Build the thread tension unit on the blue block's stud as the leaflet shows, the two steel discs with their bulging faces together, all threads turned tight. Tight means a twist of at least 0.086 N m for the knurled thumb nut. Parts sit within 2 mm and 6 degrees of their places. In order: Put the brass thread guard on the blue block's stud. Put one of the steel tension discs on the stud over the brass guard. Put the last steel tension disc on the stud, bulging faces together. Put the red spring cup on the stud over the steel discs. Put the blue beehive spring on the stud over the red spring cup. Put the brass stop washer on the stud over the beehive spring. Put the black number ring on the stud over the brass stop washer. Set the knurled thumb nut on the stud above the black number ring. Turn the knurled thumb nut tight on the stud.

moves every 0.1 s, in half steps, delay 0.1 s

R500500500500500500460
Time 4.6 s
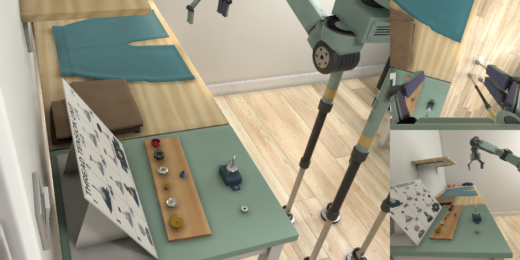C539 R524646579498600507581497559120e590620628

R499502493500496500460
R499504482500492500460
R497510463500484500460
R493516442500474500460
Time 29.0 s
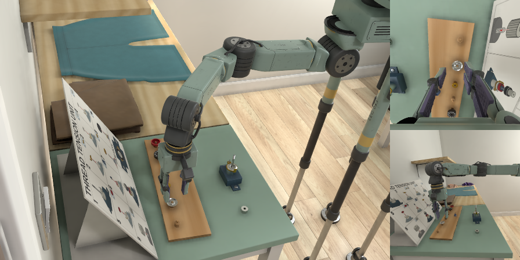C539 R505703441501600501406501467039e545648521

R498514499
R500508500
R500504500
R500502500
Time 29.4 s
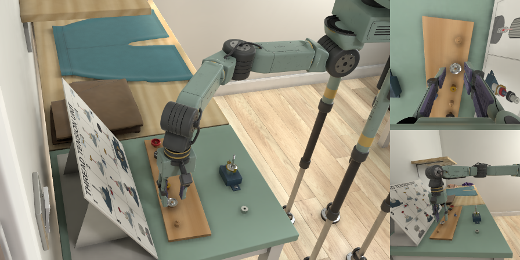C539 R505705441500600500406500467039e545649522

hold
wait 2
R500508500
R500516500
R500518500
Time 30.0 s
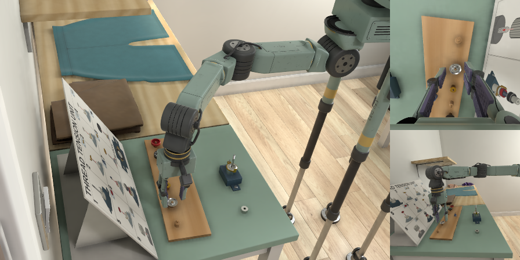C539 R505706441500600500406500467039e544650522

R500514500
R500510500
R500508500
hold
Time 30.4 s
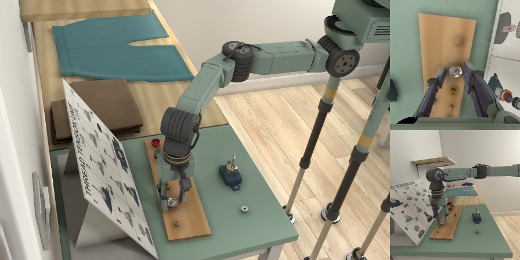C539 R505709441500600500406500467039e544651522

hold
R500500500500500500484
hold
hold
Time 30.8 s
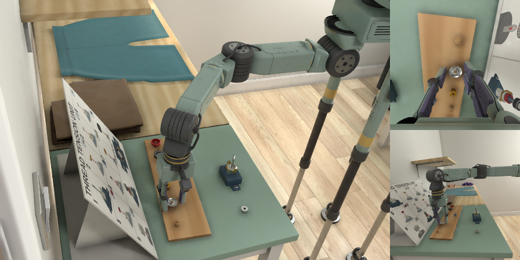C539 R505709441500600500406500467032e544651522

hold
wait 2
R500500500500500500494
hold
hold
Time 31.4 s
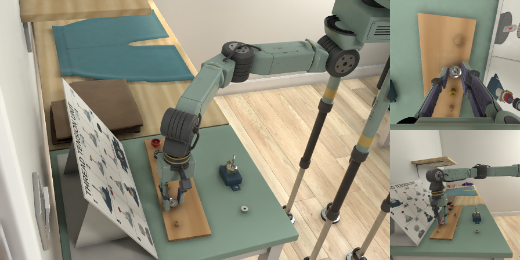C539 R505709441500600500406500467027e544651522

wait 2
R500490500
R500476500
R506452505
R515434511
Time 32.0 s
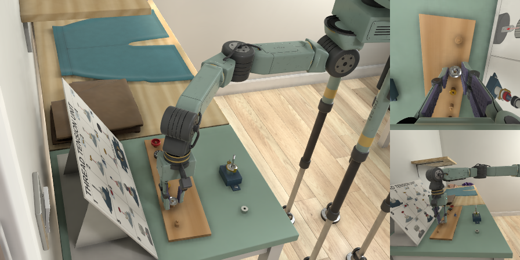C539 R505706441500600500406500467027e544649522

R538430528
R559442544
R575460558e480486583
R582474563
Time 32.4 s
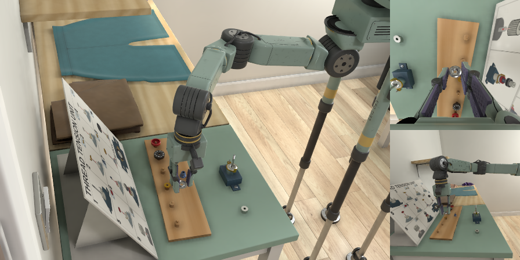C539 R514693447499600500406499467027e541643535

R583486563
R587486565
R585484564
R582486561
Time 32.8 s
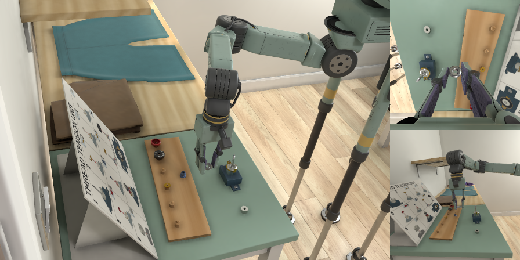C539 R531689460498600500406498467027e539641552

R576492556
R564500548
R541508531
R517514512
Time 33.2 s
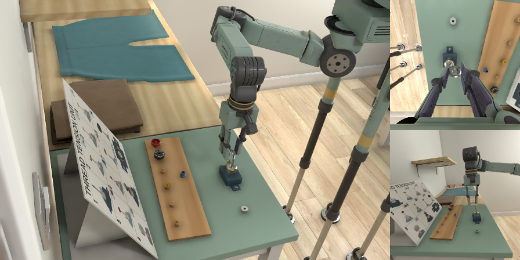C539 R545688471499600500406499467027e540640561

R504514502
R502510501
R502506501
hold
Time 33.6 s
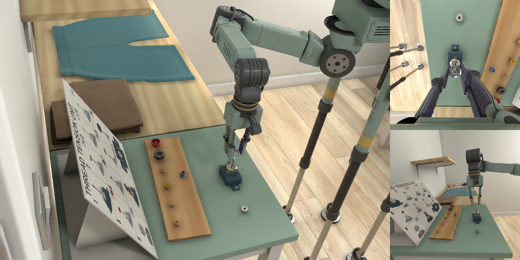C539 R546690472500600500406500467027e540641561

hold
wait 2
R498504499
R499510497
R501520498
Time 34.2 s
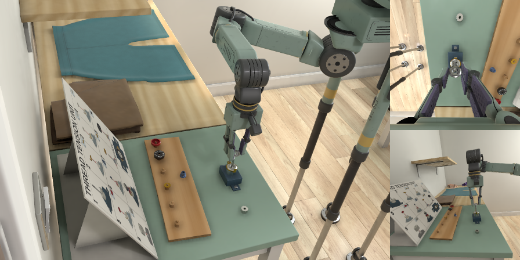C539 R546691472500600500406500467027e540642561

R501530498
R500538500
R500542500
R500536500
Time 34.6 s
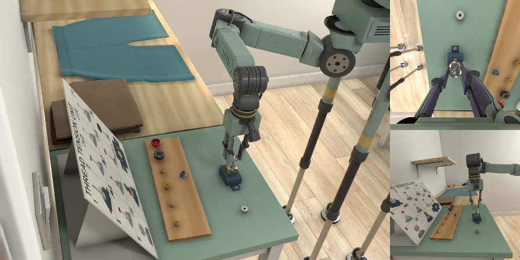C539 R546697472500600500406500467027e539645562

R500526500
R500514500
R500506500
hold
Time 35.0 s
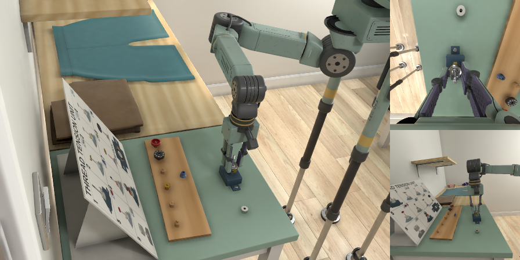C539 R546702472500600500406500467027e539647562

hold
hold
R500500500500500500512
hold
hold
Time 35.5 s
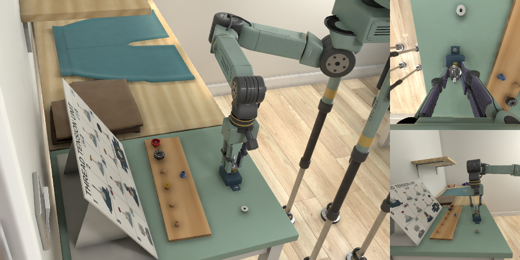C539 R546702472500600500406500467030e539647562

hold
hold
hold
R500494500498502499500
R500482500496502498500
